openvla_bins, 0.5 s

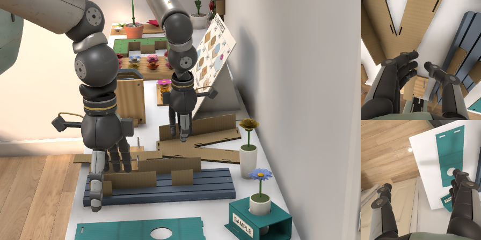R -139 118 1138, 3 92 39, 15 -39 91, 126, tips 0 -75 145, 23 74 147, 0 74 147, -23 74 147. L 6 36 1657, 0 85 52, 15 52 -84, 13, tips 0 16 145, 23 -14 147, 0 -14 147, -23 -14 147. Camera 771, -3 -92 -39

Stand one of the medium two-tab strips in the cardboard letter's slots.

128 128 128 128 128 128 255 128 128 128 128 128 128 128 128 128 128 128 128 103 155 70 128 144 134 27 128 128 128 128 128 128 128 128 128 128 128 128
